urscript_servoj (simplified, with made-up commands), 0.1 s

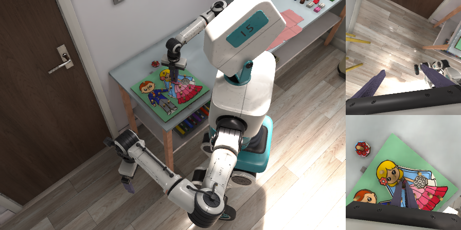R joints 83 59 -99 114 -100 78 -31, 403 -268 34, 0 0 -100, -100 5 0, 10. L joints -3 112 16 113 116 -92 27, 349 404 267, 0 0 -100, 0 -100 0, 128. Torso joints 308. Base. Camera 84 754 1304, 17 -52 -84, -96 -28 -2
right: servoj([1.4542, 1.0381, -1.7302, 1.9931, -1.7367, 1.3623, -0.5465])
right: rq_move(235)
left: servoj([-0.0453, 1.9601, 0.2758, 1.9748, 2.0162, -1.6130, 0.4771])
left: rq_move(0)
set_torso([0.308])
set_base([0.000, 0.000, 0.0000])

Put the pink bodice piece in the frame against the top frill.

right: servoj([1.4461, 1.0345, -1.7335, 1.9911, -1.7452, 1.3541, -0.5433])
right: rq_move(255)
